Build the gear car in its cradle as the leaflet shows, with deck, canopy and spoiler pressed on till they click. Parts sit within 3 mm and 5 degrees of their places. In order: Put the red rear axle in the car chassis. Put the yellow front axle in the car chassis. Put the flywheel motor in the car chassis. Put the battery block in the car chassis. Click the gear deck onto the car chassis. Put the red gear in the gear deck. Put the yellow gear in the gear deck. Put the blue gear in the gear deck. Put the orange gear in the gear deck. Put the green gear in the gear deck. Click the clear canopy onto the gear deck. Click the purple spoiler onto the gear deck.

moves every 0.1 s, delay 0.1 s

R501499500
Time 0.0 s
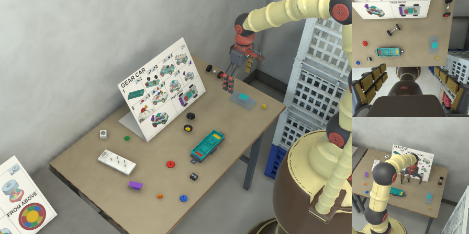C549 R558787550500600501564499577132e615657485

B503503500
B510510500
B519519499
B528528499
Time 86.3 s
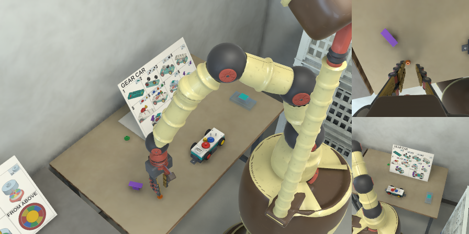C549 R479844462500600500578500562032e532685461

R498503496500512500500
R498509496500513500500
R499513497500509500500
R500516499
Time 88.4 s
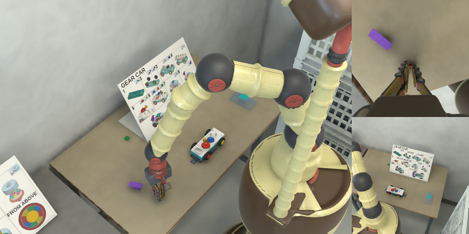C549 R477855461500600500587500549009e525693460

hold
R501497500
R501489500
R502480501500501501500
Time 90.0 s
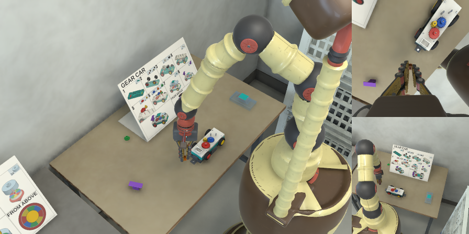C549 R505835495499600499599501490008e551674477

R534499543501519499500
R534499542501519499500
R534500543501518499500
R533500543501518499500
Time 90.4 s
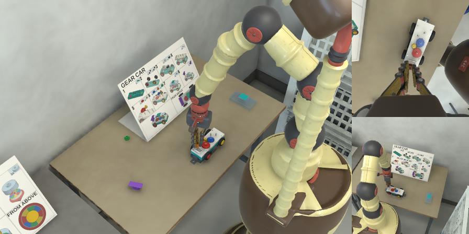C549 R518835512499600499594500465008e557673486

R532501540501517499500
R529502536501515499500
R521505526501510500500
R512508515501505500500
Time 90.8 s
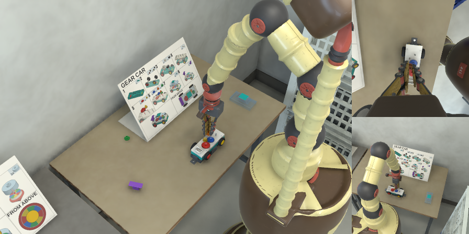C549 R531836527499600499583500445008e564673494

R505506506
R502502501501501499500
hold
hold
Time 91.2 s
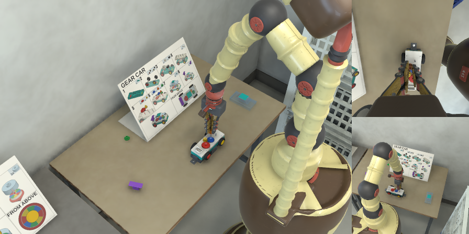C549 R532839530500600500582500442008e564675498

R500501501
R500504501
R500506501
R501506500
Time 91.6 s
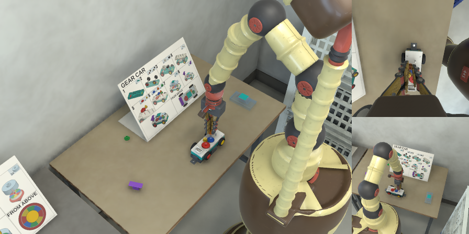C549 R532840530500600500582500442008e563676498

R501506500
R501505500
R501504500500504501500
R501503500500509501500
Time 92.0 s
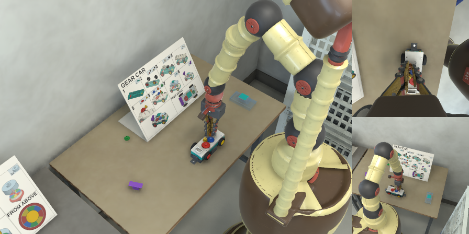C549 R532843530500600500581500442008e561678500

R501503500501513500500
R500501500501514500500
R500500500500513500500
R501500500500512500500
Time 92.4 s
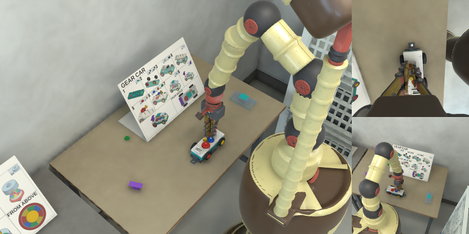C549 R532844530500600500572500430008e561679501

R501500500500508500500
hold
hold
R501500499500500500510
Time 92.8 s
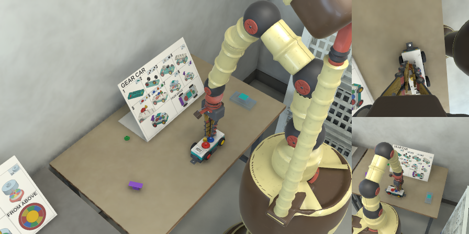C549 R532844530500600500563500422008e560679501

R501500499500500500509
hold
hold
hold
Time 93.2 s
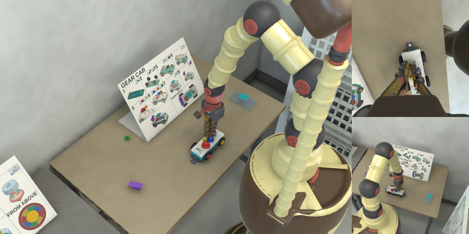C549 R532844530500600500563500422009e560679501

Re495498508
R501497500
R501487500
R500475500500500500514
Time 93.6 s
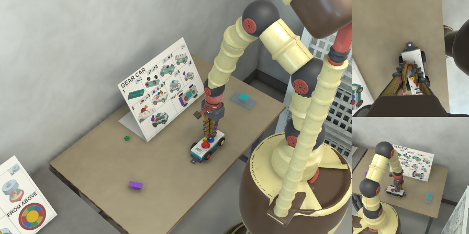C549 R532844530500600500563500422017e560679501

R493468498500501501500
R483471496500502500500
R466481493501504499500
R451491492501505499500
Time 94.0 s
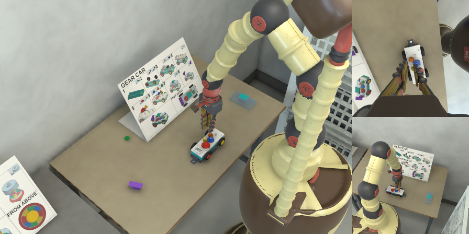C549 R529834529499600501562501421017e564672495

R443498490501506499500
R442500490501507500500
R444501490501507500500
R444502491500507501500
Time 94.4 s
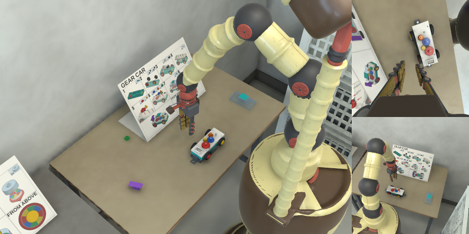C549 R507832526502600503555501417031e553675492

R443502493500506501500
R443502494501506501500
R442501496501507501500
R443502497501507500500
